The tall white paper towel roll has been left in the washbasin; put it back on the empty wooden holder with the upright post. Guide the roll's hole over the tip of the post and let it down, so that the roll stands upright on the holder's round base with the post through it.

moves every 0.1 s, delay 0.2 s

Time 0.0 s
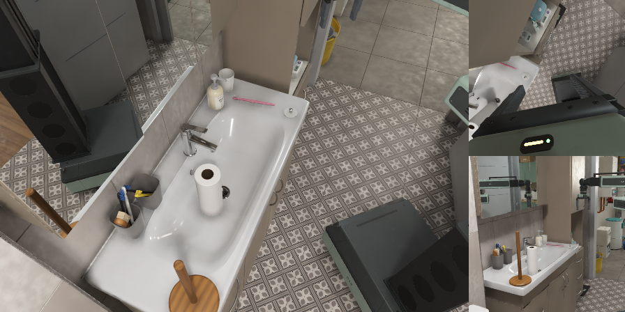C555 R592688522500600500594500535110e608621502

hold
R495500495501499501500
R487500488503496503500
R476499477506493506500
R467498468508491509500
R462496463509490510500
R460494462509489511500
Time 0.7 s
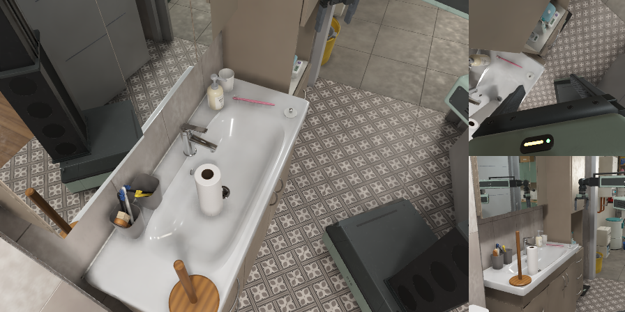C555 R582688513492599508590504543110e605621490

R459493461509489511500
R460491460508489511500
R460490460507488512500
R461488461507488512500
R461487461507488512500
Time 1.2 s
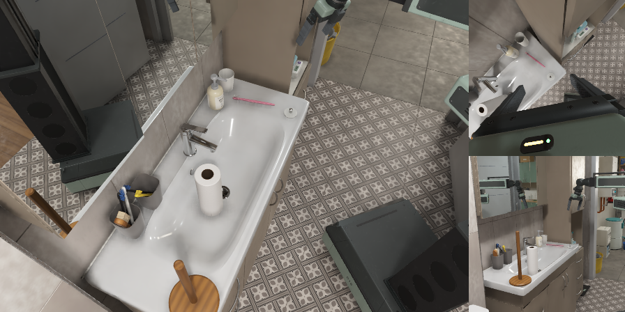C555 R561684493471594519578511561110e601621466

R461486460507489512500
R461485460506489512500
R462483459506488512500
R462482459506488512500
R463481459506488512500
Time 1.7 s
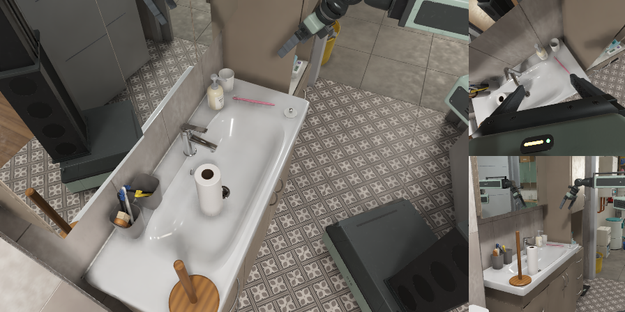C555 R541677472449583522561516578110e598621447

R463480459506488512500
R465479458506488512500
R467478456506488512500
R469477455506488512500
R471475455506488513500
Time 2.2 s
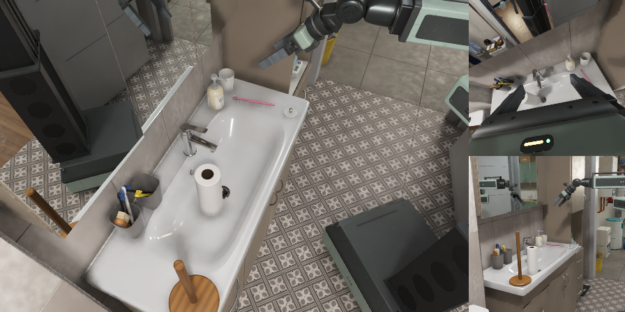C555 R522667450430569519540516590110e593621431

R473474455506488513500
R475474454507489513500
R477473452507489513500
R479472451507489513500
R481471451506489513500
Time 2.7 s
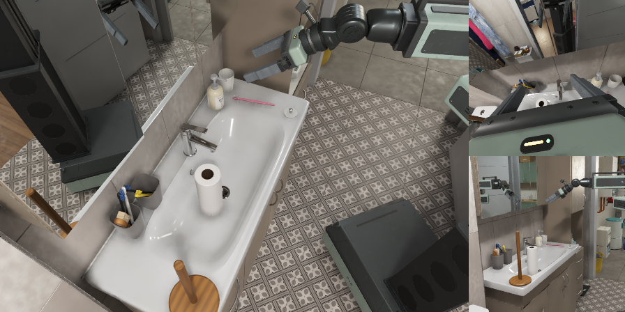C555 R508655426414550510518511598110e591621416

R483474456506489512500
R486477462505491510500
R489482470504493508500
R492486478503495506500
R496491486502497504500
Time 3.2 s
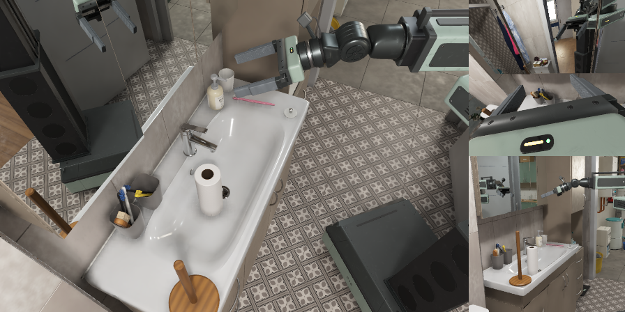C555 R500643405405533500501502600110e588621404

R498495494
hold
hold
hold
R500501500
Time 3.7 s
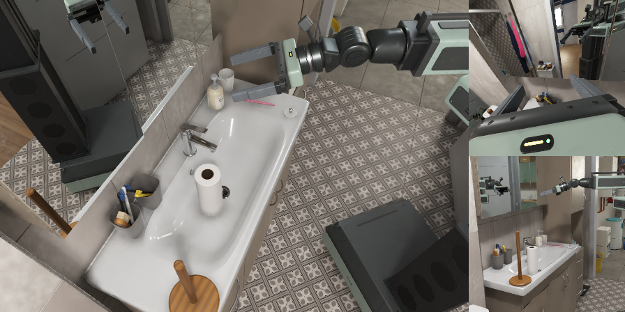C555 R499641401404529498498500600110e588621403

R500504500e500504500
R500508500e501509500
R500512500e501513500
R500516500e501517500
R500520500e500520500
R500524500e500522500
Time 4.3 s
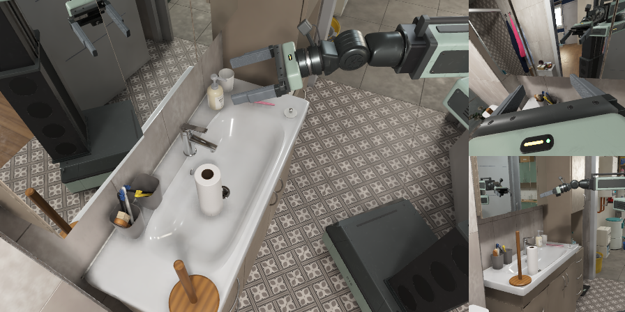C555 R499645401404529498498500600110e588626403

R500527500e499523500
R501529500e499523500
R500528500e499523500
R500525500e500523500
R500525500e500523500
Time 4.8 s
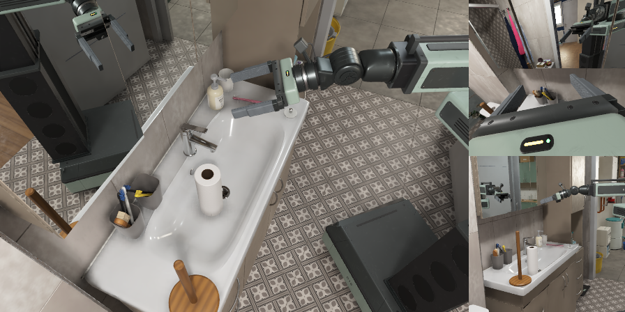C555 R499658401405531498498500600110e588638403

R500525501e500523500
R500524501e500523501
R500526500e500523500
R500526500e500523500
R500524500e500523500
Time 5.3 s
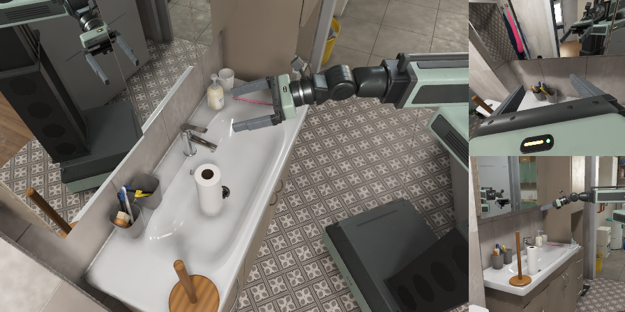C555 R499670402405531498498500600110e588651403

R500524500e500523500
R500525500e500523500
R500525500e500523500
R500525500e500523500
R500525500e500523500
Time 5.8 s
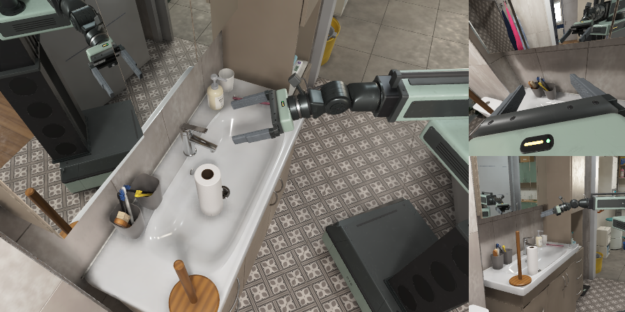C555 R499683401405531498498500600110e588663403

R500525500e500523500
R500526500e500523500
R500525500e500523500
R500525500e500523500
R501525500e500523500
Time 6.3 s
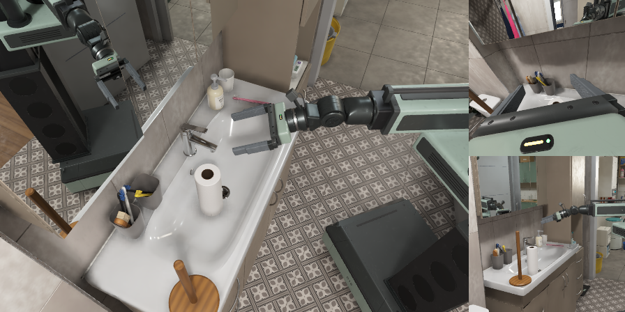C555 R499695401405531498498500600110e587676403

R501525500e500523500
R500525500e500523500
R499526500e499523500
R500525500e500523500
R500523500e500523500
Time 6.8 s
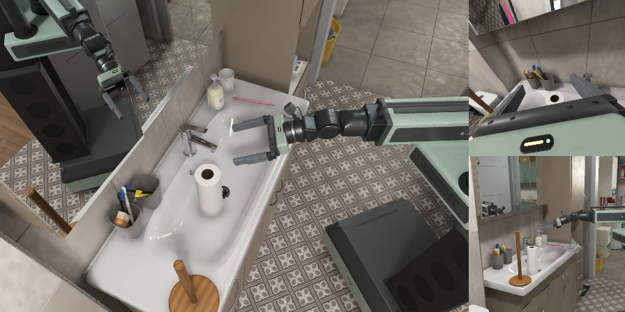C555 R499708401405531498498500600110e588688403

R500521500e501523500
R500518500e501521501
R500513501e501515501
R500508501e500509501
hold
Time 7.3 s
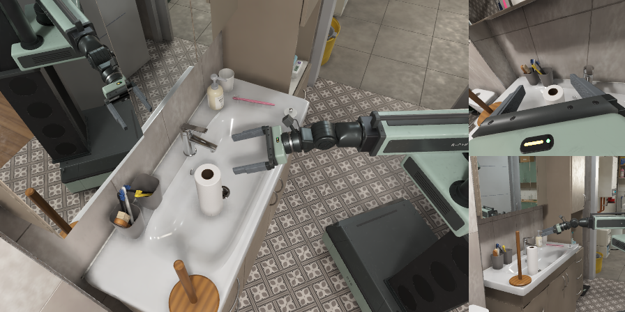C555 R499719401404529498498500600110e588699403

hold
hold
R500501500
R500505500e501505500
R501510500e501511500
R500517500e501517500
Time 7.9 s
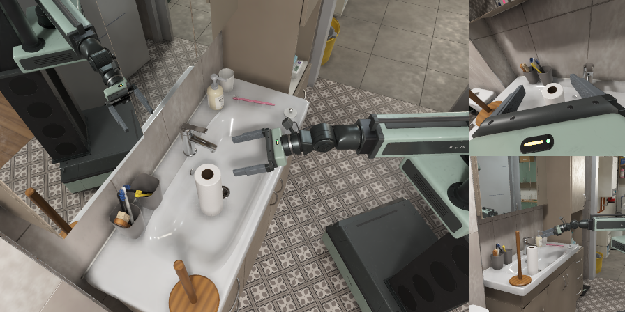C555 R499720402404530498498500600110e588701403

R500523500e499521500
R500528500e499523500
R500529500e499523500
R500527500e499523500
R500525500e500523500
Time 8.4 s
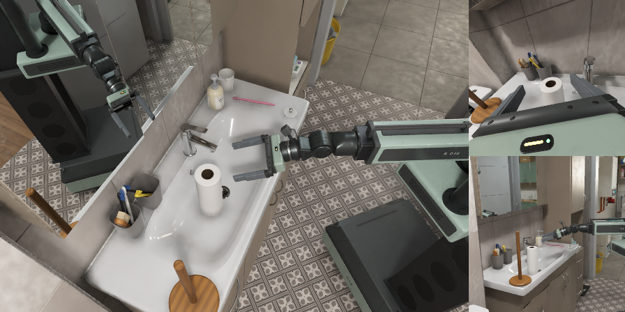C555 R499731402405530498498500600110e588712403

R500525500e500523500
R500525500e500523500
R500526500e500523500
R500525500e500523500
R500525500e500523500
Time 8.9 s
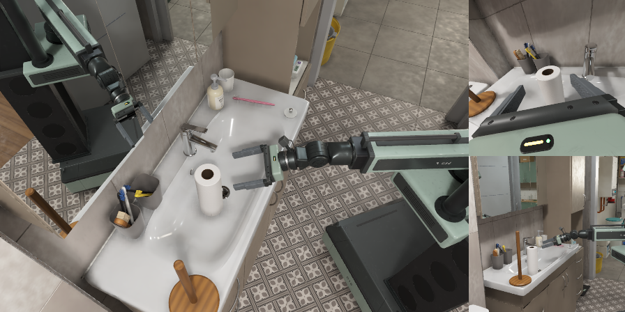C555 R499744402405531498498500600110e588724403

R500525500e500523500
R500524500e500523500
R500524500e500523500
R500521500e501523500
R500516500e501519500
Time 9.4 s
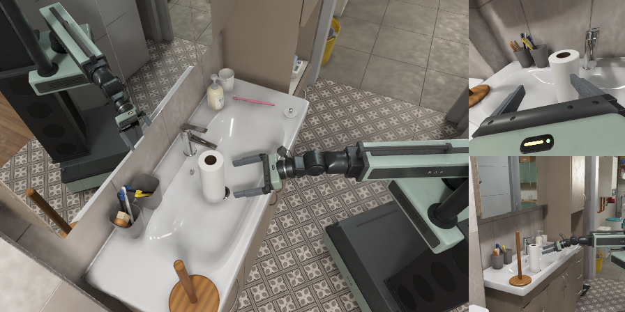C555 R499756401405531498498500600110e588737403

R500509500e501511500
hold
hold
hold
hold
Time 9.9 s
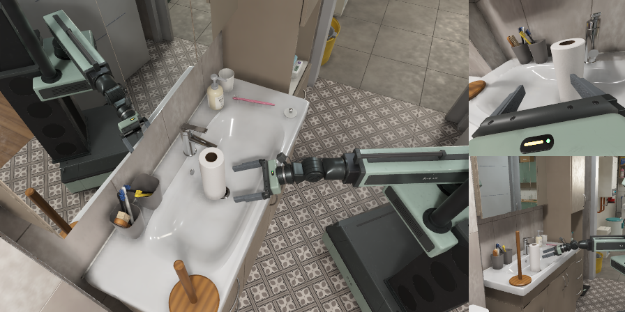C555 R499761401404529498498500600110e588742403

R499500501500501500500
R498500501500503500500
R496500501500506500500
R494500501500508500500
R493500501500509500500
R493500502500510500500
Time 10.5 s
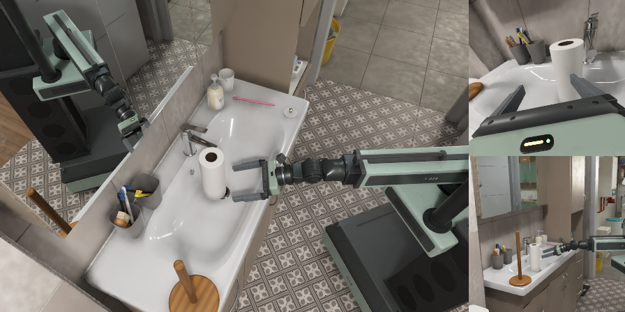C555 R497762402404529504504500600110e586742399

R492500503500513500500
R490499504500515500500
R489499504500518500500
R489499504500519500500
R490499503500520500500
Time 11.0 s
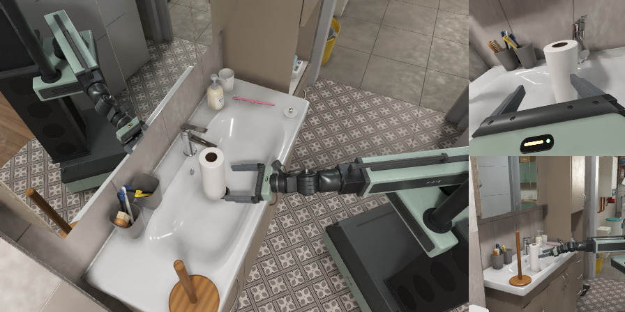C555 R493762403408530524526500597110e579742388

R491499503500520500500
R492499503501519500500
R493499503501519500500
R494500503500520500500
R495500503500520500500
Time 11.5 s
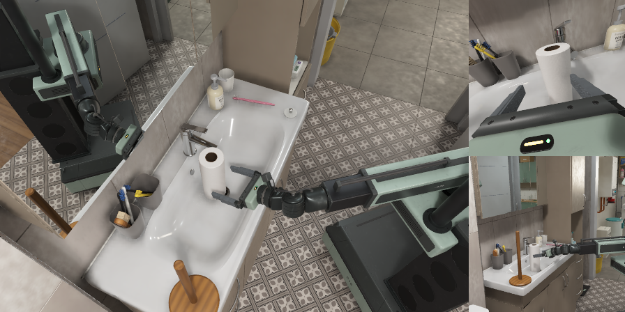C555 R488761405422529555557500582110e564742372

R496500503500519500500
R498500503500518500500
R499500502500516500500
R500500501500512500500
hold
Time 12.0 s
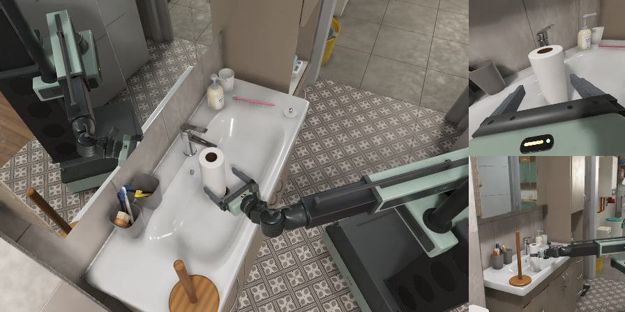C555 R486761407445529578581500558110e546742360

hold
hold
R496500507
R492499516
R486500525
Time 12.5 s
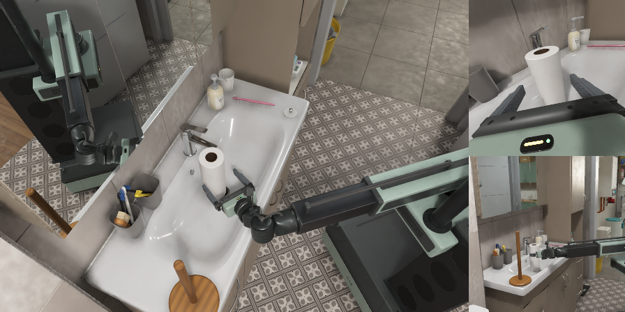C555 R486761408451529582586500552110e543742359

R483500530500501500500
R483500530
R486499525
R490499519
R493499513
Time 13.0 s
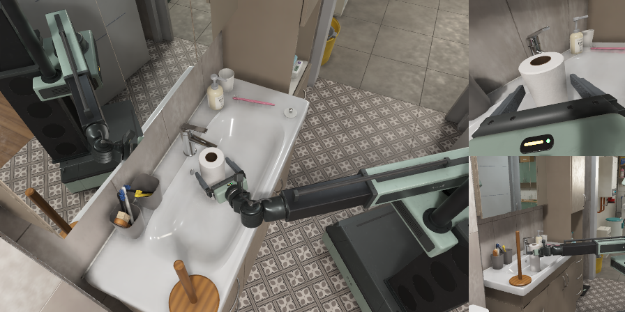C555 R478761422452529582586500551110e535742370

R497500507
hold
hold
R500499500501500500463
hold
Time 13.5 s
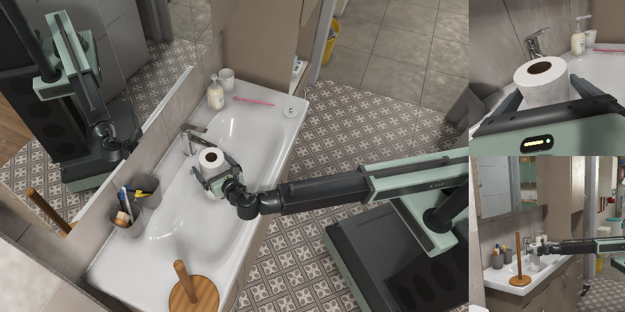C555 R476761425451529582586500551110e534742374

R500500500500500500500
hold
hold
R500500500
hold
hold
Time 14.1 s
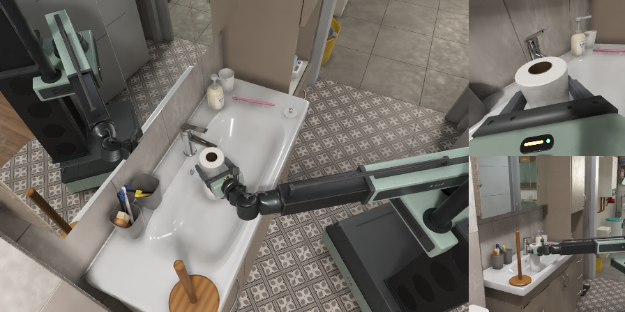C555 R476761425451529582586500551081e534742374

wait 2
R500498500
R500494500e500494500
R500488500e500488500
R500483500e500483500
R500480500e500481500
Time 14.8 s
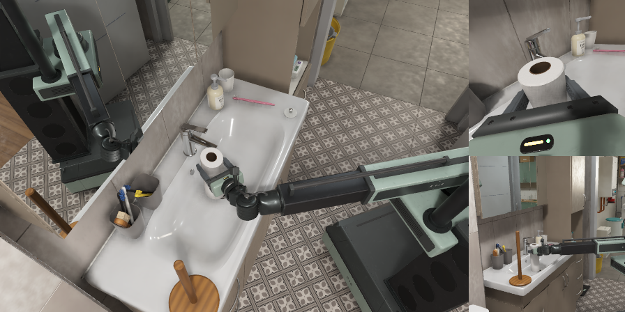C555 R476760425451529582586500551076e534739374

R500476500e501478500
R501473500e501477499
R500471500e501477499
R500472500e501477499
R500473500e501477500
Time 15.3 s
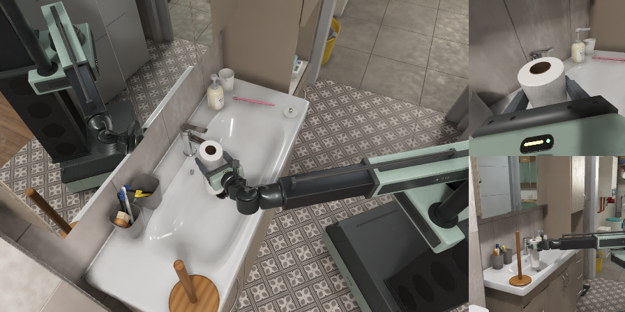C555 R476748425451528583586500551076e534728373

R500474500e501477500
R500473500e501477500
R500474500e501477500
R500474500e501477500
R500474500e501477500
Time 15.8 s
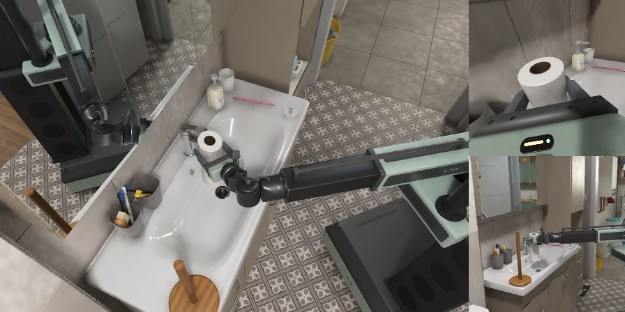C555 R476735425451527583586500551076e534715373

R500474500e501477500
R501474500e501477500
R500474500e501477500
R500474500e500477500
R500475500e500477500
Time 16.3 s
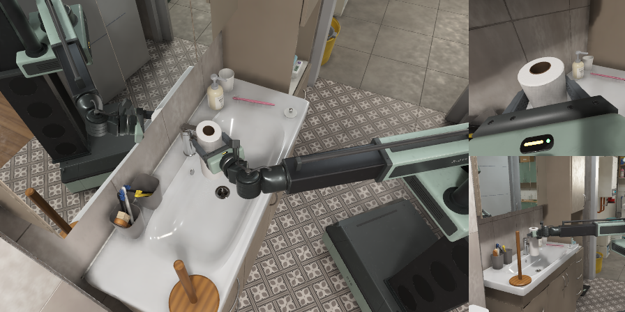C555 R476723425451527583586500551076e534703373

R500474500e501477500
R500475500e501477500
R500475500e501477500
R501475500e501477500
R501474500e501477500
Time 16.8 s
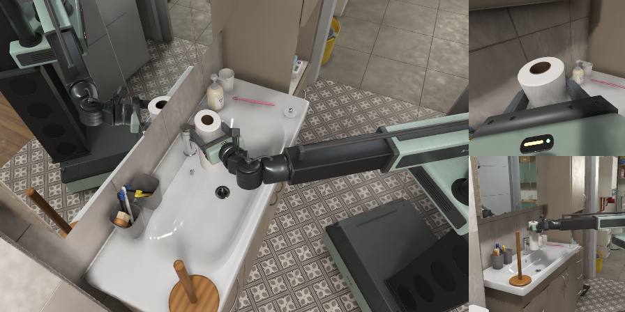C555 R476710425451528583586500551076e534690373

R500473500e501477500
R500474500e500477500
R500476500e500477501
R500479500e500477501
R500483501e500480501
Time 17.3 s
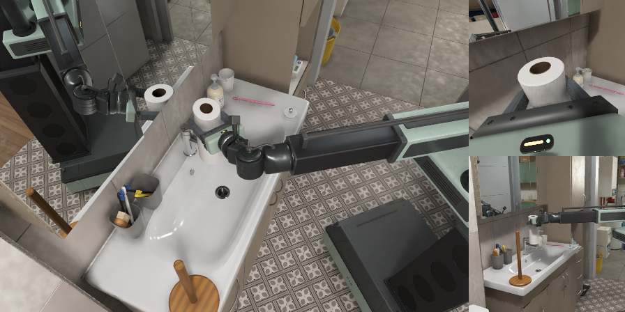C555 R476698425451528583586500551076e534678373

R500488501e500486501
R500493500e500493500
hold
hold
hold
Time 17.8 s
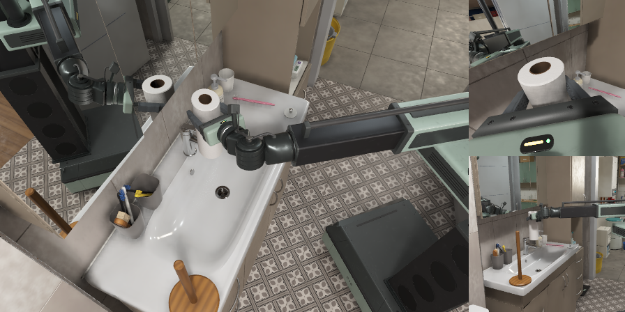C555 R476691425451529582586500551076e534671374

hold
R500500495500496500500
R500500489500492500500
R501499481500487500500
R501499476500483500500
R501500473500482500500
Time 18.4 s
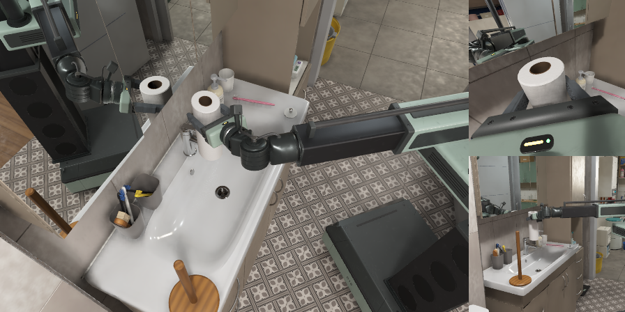C555 R476691421443529577580500560076e539672373

R501500472500482500500
R501500471500481500500
R502500471500481500500
R502500471500481500500
R502500470500482500500
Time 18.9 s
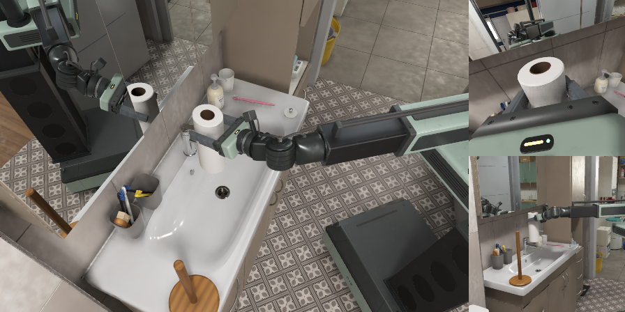C555 R477691406421529554556500583076e554672374

R503500469500482500500
R503500468500481500500
R503500467500481500500
R504500466500481500500
R505500464500481500500
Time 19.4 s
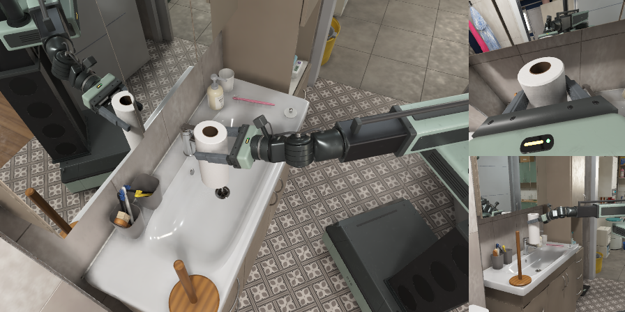C555 R478691389408529526527499596076e564672377

R505500463499482500500
R505500464499483500500
R505500465500484500500
R505500466500485500500
R505500466500486500500
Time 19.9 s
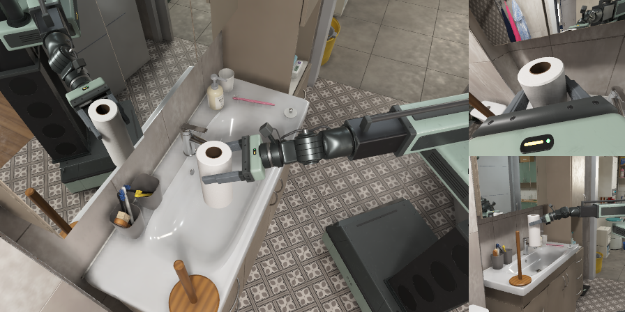C555 R481691371404529496496500600076e569672377

R505500467500488500500
R505500469500490500500
R505501473500493500500
R504501479500495500500
R502500489
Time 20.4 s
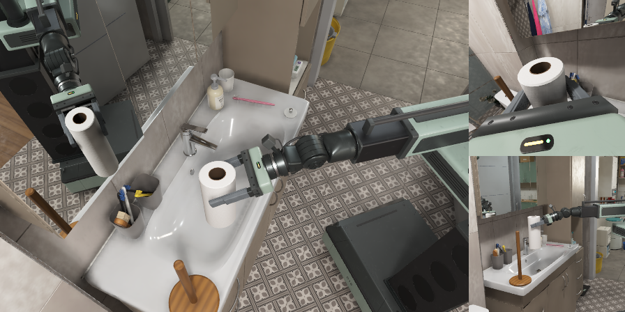C555 R483691354407529478477499597076e570672374

hold
R500500500
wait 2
R500497500
R500492500e500492500
R500485500e500485500
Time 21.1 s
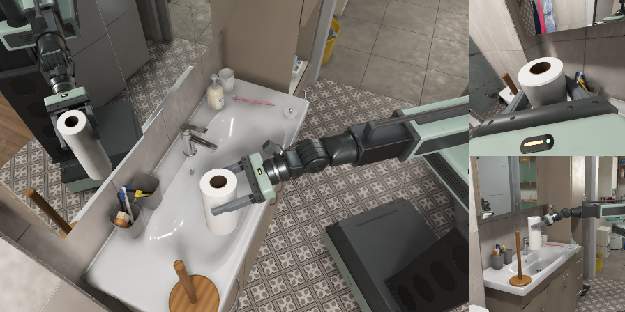C555 R483691351407529476475499597076e570671373

R500479500e500480500
R500474500e501478500
R501470500e502477500
R501471500e502477500
R500473500e501477500
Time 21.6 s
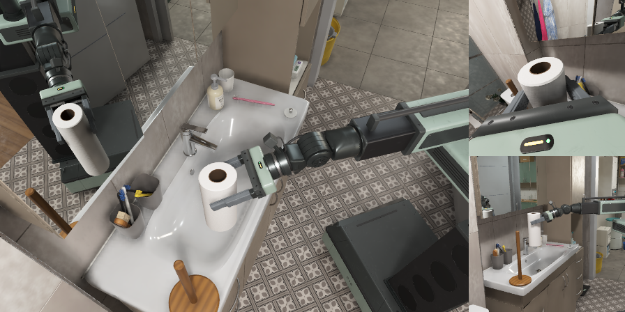C555 R483681351407528476475499597076e570661373

R500475500500500498500e500477500
R500475500e500477500
R500474501e500477500
R500474501e500477500
R500474500e500477500
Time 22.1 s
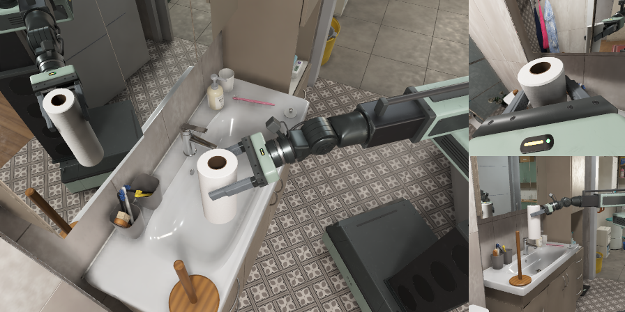C555 R483669351407528476475500597076e570649373

R500474500e500477500
R500474500e500477500
R500475500e500477500
R500475500e500477500
R500475500e500477500
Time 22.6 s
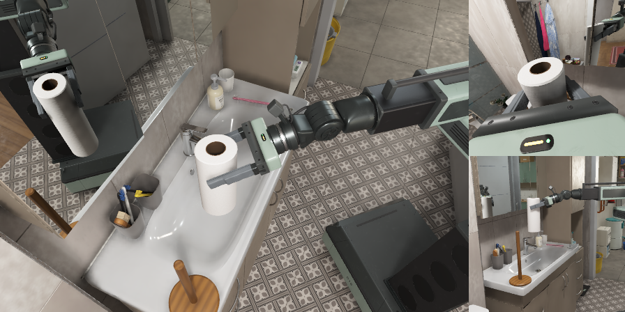C555 R483656351407527476475500597076e570636373

R500478500e500477500
R501483500e499479500
R501489500e500487500
hold
hold
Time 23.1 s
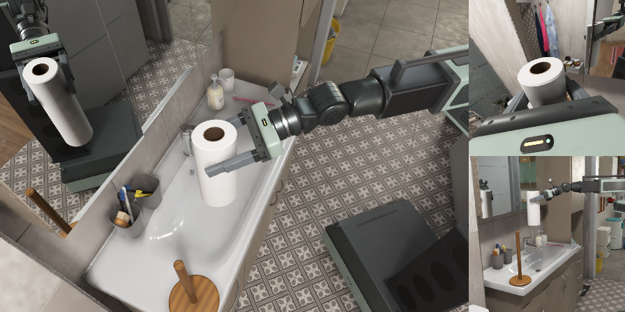C555 R483645351407529476475500597076e570626373

R494500491500499500500
R488500481500498500500
R481500468500497500500
R478500459500496500500
R477499454500495500500
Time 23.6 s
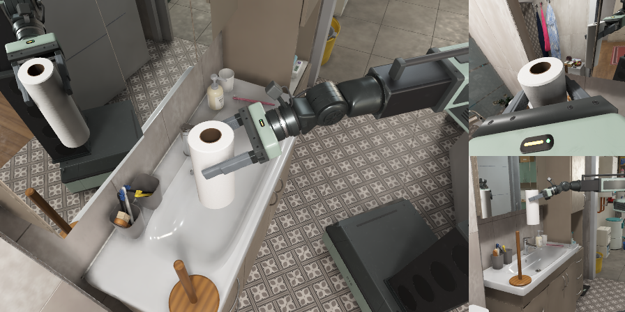C555 R480645346408529474473500596076e565626367

R478499453500495500500
R479499453500495500500
R481499452500495500500
R484499458500496500500
R487499465500497500500
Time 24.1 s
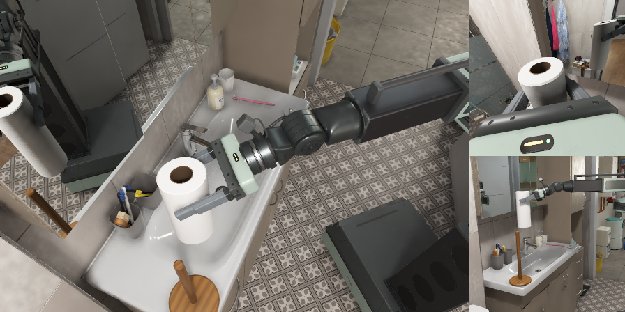C555 R468645322410529467466500594076e551626350

R491499474500497500500
R494499481
R497499490
hold
hold
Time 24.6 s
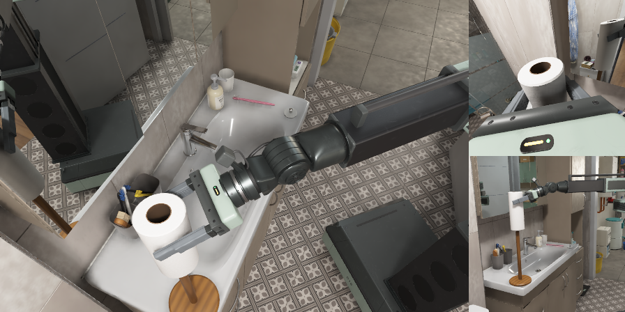C555 R462645307412529463461500592076e545626341

hold
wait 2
R500501500
R500503500e500503500
R500507500e500507500
R500511500e500512501
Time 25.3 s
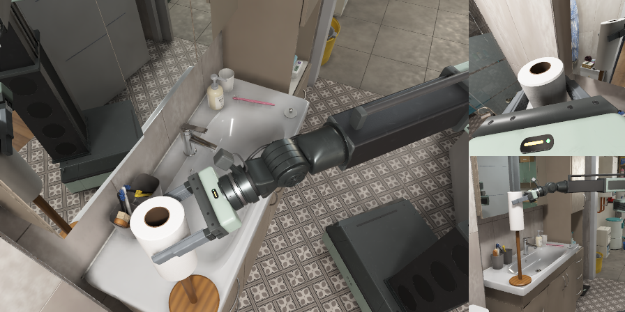C555 R462645307412529463461500592076e545626341

R500515500e500515501
R500518501e500519501
R501522501e500521500
R501525500e500523500
R500528500e499523499
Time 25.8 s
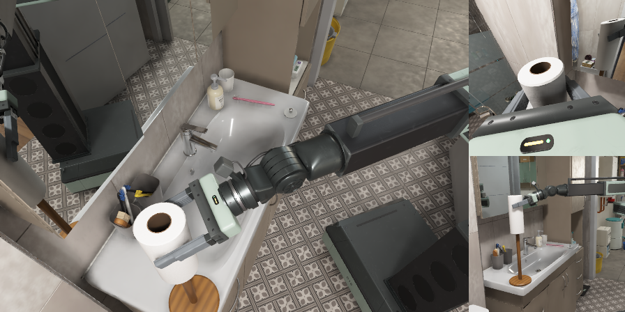C555 R462653307412529463461500592076e545634341

R500529500e498523500
R500527500e499523500
R500524500e500523500
R500525500e500523500
R500525500e500523500
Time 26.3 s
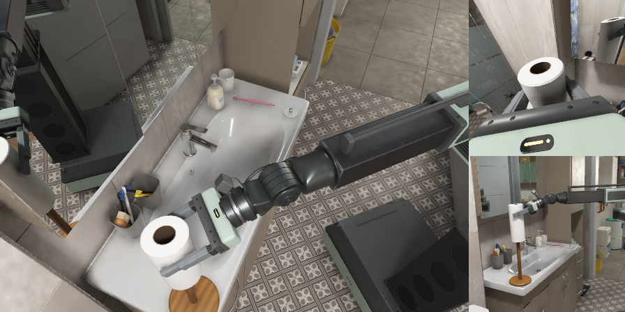C555 R462666307412531463461500592076e544647340

R500525500e500523500
R500524500e500523500
R501525501e500523501
R501525501e500523501
R500525500e500523500
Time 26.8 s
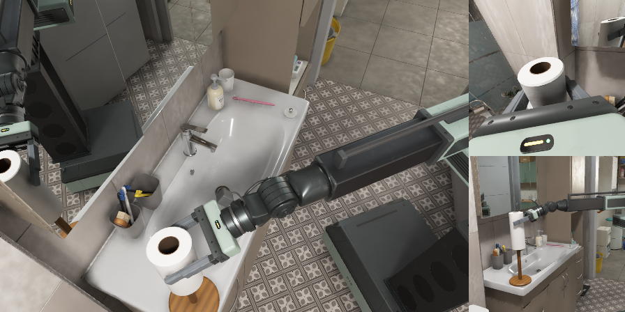C555 R462679307412530463461500592076e544659340

R500525500e499523500
R500526500e499523500
R500526500e499523500
R500525500e499523500
R500525500e500523500
